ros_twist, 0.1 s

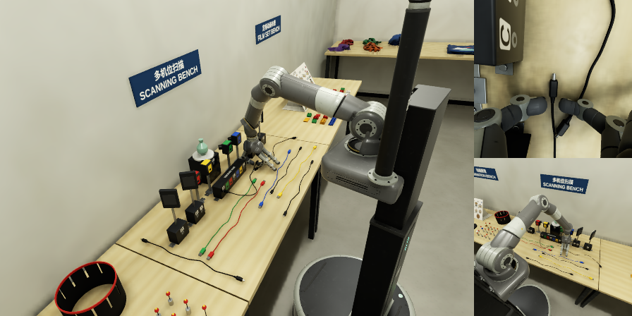R 674 -76 4, -1 -10 -100, -95 -31 4, 16, tips 0 -21 158, 30 124 157, 0 18 160, -30 124 157. Base. Camera -272 1027 956, 60 -60 -52, -74 -67 -8

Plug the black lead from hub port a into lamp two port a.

twist: {linear: {x: 0.000, y: 0.000, z: 0.000}, angular: {x: 0.00, y: 0.00, z: 0.00}}
gripper: {position: 0.007}
thumb: {thumb_x: 0.000, thumb_y: 0.000, thumb_z: 0.000}
index: {index_x: 0.000, index_y: 0.000, index_z: 0.000}
middle: {middle_x: 0.000, middle_y: 0.000, middle_z: 0.000}
ring: {ring_x: 0.000, ring_y: 0.000, ring_z: 0.000}
cmd_vel: {linear: {x: 0.000, y: 0.000}, angular: {z: 0.00}}
